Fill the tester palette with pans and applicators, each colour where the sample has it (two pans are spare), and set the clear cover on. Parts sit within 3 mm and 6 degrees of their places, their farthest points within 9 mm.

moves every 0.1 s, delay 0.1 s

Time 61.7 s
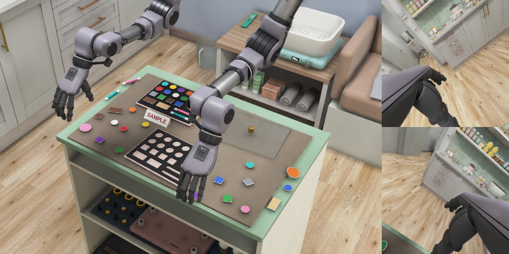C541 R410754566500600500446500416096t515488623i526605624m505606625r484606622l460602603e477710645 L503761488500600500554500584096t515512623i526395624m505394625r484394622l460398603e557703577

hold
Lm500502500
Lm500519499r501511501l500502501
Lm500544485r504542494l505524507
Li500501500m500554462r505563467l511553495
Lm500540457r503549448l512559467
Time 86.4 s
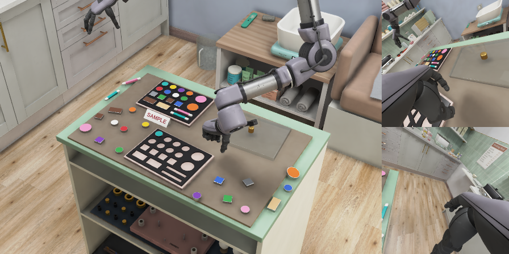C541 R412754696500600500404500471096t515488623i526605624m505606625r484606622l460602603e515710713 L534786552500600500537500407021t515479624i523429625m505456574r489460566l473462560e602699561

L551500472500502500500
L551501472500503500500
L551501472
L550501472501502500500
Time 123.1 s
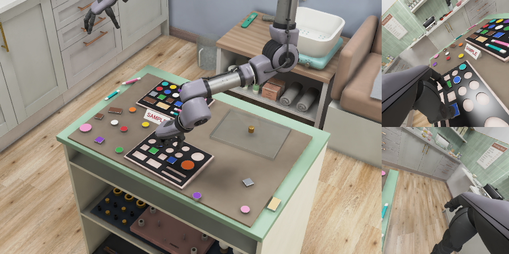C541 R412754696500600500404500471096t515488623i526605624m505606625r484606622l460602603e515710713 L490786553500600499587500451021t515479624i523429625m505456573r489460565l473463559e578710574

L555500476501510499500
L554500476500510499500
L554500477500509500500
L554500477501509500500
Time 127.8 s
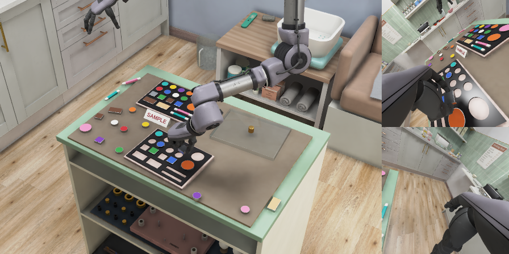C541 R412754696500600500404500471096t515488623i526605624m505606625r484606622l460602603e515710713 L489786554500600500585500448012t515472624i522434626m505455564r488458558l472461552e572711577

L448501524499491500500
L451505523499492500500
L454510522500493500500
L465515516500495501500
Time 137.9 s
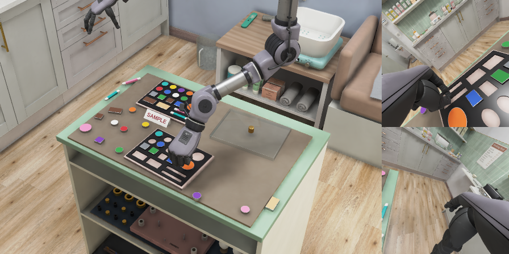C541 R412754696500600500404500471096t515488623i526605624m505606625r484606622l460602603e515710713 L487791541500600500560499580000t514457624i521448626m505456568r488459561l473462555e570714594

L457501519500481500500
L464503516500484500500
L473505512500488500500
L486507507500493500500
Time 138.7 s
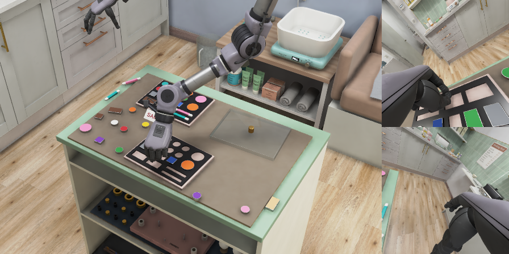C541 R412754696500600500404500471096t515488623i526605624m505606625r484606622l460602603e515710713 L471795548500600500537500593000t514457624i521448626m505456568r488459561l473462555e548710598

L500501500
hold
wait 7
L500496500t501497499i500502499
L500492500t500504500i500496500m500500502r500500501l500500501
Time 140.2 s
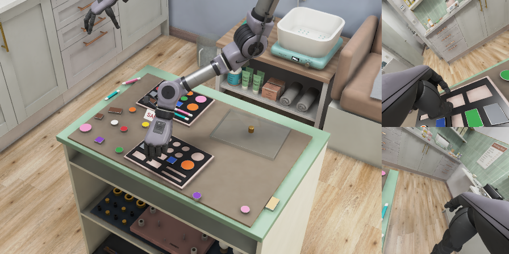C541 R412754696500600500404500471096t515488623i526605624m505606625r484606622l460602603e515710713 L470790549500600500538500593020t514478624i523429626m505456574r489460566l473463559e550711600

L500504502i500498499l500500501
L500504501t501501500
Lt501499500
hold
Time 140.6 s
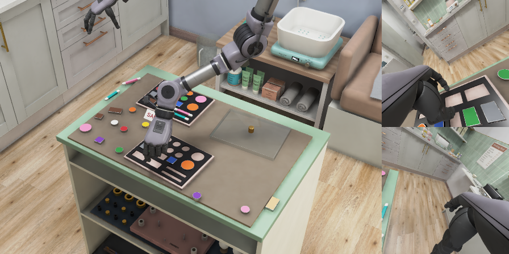C541 R412754696500600500404500471096t515488623i526605624m505606625r484606622l460602603e515710713 L471792550500600500538500593022t515479624i523428625m505456574r489460566l473463560e549711600

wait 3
L500496500t500505500i500496500
L503491499t500508500i501492500
L512488495t500511500i501490500
L524488489i501492500
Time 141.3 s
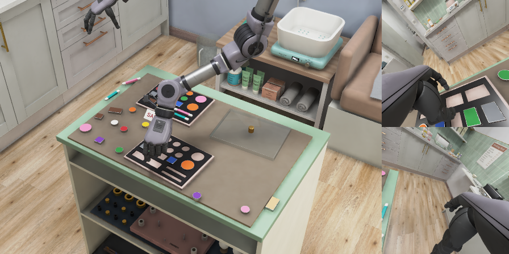C541 R412754696500600500404500471096t515488623i526605624m505606625r484606622l460602603e515710713 L472789549500600500538500593033t515486624i523421626m505456574r489460566l473463560e552712601

L537491482
L546495479
L552499477
L552500477500501500500
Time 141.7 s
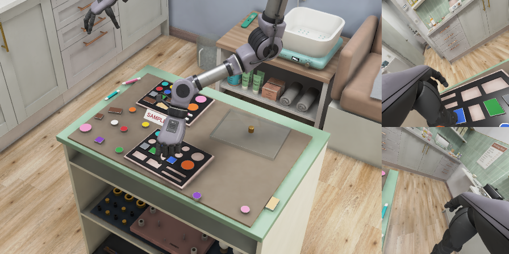C541 R412754696500600500404500471096t515488623i526605624m505606625r484606622l460602603e515710713 L487786543500600500538500593039t515490624i524416626m505456574r489460566l473463560e570714598

L551500477
L551500477
L551500477
L551500476
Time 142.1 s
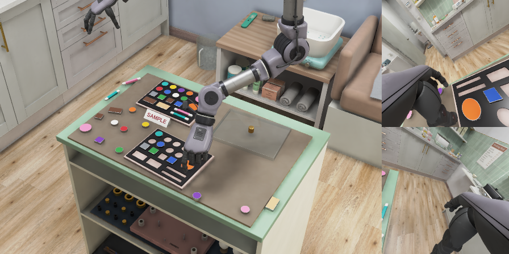C541 R412754696500600500404500471096t515488623i526605624m505606625r484606622l460602603e515710713 L508786533500600500539500592039t515490624i524416626m505456574r489460566l473463560e589712590

L551500476
L551500476
L550500477500501500500
L551501477
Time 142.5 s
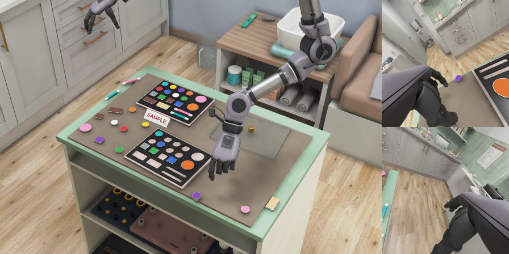C541 R412754696500600500404500471096t515488623i526605624m505606625r484606622l460602603e515710713 L529786524500600500539500592039t515490624i524416626m505456574r489460566l473463560e607704580

L552501477
L551502477
L551505477
L549510478
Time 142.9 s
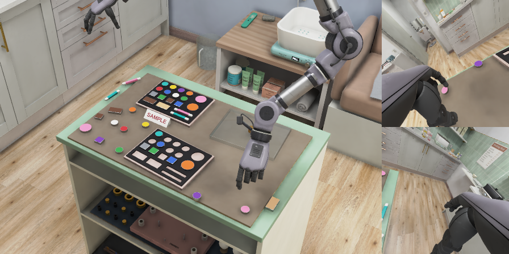C541 R412754696500600500404500471096t515488623i526605624m505606625r484606622l460602603e515710713 L553787513500600500539500592039t515490624i524416626m505456574r489460566l473463560e621693570

L542517481
L533522485499501500500
L519521491
L509517497500500500500
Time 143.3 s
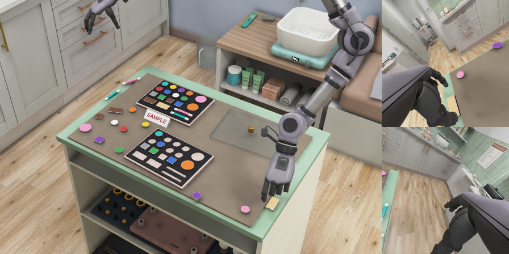C541 R412754696500600500404500471096t515488623i526605624m505606625r484606622l460602603e515710713 L566794507500600500540500592039t515490624i524416626m505456574r489460566l473463560e621691568

L501511499
L500506500
L500503500
hold
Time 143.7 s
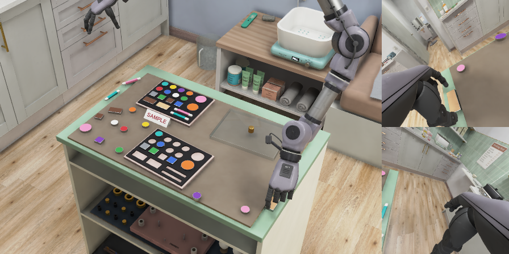C541 R412754696500600500404500471096t515488623i526605624m505606625r484606622l460602603e515710713 L567798507500600500540500592039t515490624i524416626m505456574r489460566l473463560e619693568

hold
hold
hold
L499503500
L499506499
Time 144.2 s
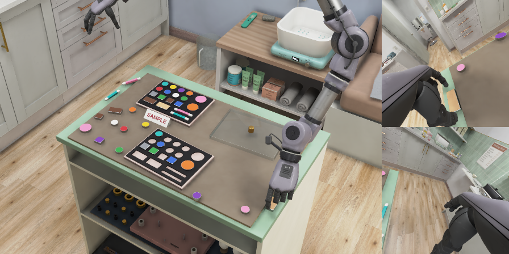C541 R412754696500600500404500471096t515488623i526605624m505606625r484606622l460602603e515710713 L567798507500600500540500592039t515490624i524416626m505456574r489460566l473463560e619693569

L499509499
L500509499t500497500i500502500
L500508500t500493500i500505500
L500506500
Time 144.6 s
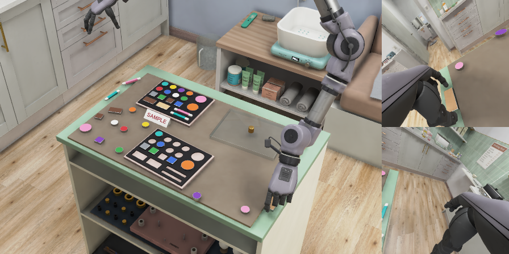C541 R412754696500600500404500471096t515488623i526605624m505606625r484606622l460602603e515710713 L567802507500600500540500592035t515487624i524418626m505456574r489460566l473463560e616696569

L500503500i500505500
Lt500503500i500505500
Lt501500500i500503500
Lt501494500i500506500m500500497r500500498l500500498
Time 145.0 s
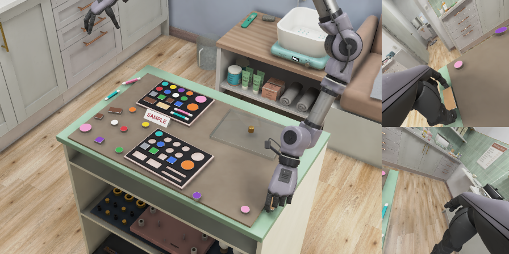C541 R412754696500600500404500471096t515488623i526605624m505606625r484606622l460602603e515710713 L567803507500600500540500592033t515487624i523423626m505456574r489460566l473463560e615696569

Lt501492500i500504500r500500497
Lt500491499i499506499m500500497r500500497l500500497
L500497500t500491499i499507499m500500497r500500497
L500492499m500500497r500500497l500500498
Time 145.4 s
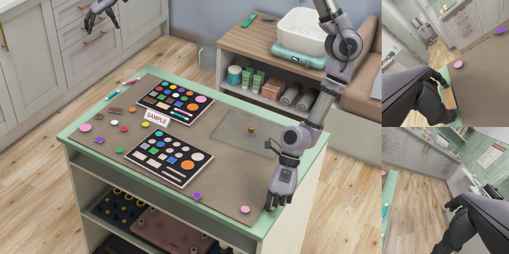C541 R412754696500600500404500471096t515488623i526605624m505606625r484606622l460602603e515710713 L567802507500600500540500592030t514485624i523422626m505456570r489460562l473463557e615696569

L500483499i499508499m500500497r500500497l500500498
L497474501500502500500
L489464505500506500500m500500497r500499498l500499498
L478460510500511500500
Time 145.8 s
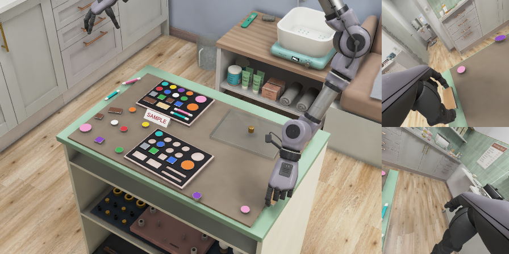C541 R412754696500600500404500471096t515488623i526605624m505606625r484606622l460602603e515710713 L565792507500600500543500590030t514484624i523422626m505456567r489460559l473462554e623689567

L468464514500515500500
L461472517500518500500t502493500m500499498r500499499l500499499
L459481518500520500500
L458487518500520500500
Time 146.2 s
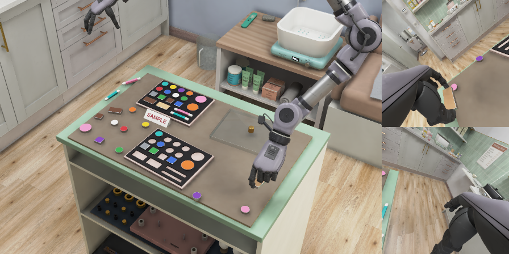C541 R412754696500600500404500471096t515488623i526605624m505606625r484606622l460602603e515710713 L549779514500600500566500575031t515485625i523423626m505455564r488458558l473461553e625685563

L459491518500520500500
L458493518500521500500
L459494517500520500500
L460496517500520500500
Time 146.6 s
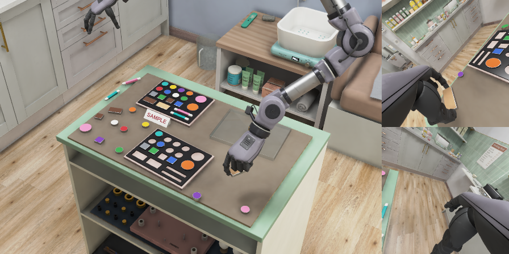C541 R412754696500600500404500471096t515488623i526605624m505606625r484606622l460602603e515710713 L532777522500600500584500554031t515485625i523423626m505455564r488458558l473461553e619691565

L459497518500520500500
L460499517500520500500
L459499517500521500500
L458499517500521500500
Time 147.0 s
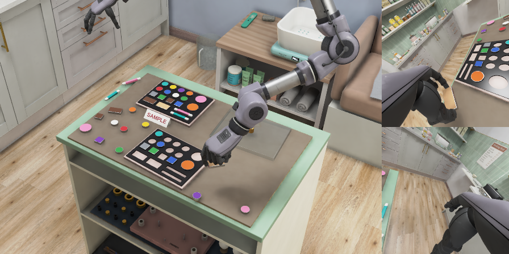C541 R412754696500600500404500471096t515488623i526605624m505606625r484606622l460602603e515710713 L517776528500600500595500531031t515485625i523423626m505455564r488458558l473461553e609699567

L458499518500520500500
L459500518500520500500
L459501518500521500500
L459501517500520500500
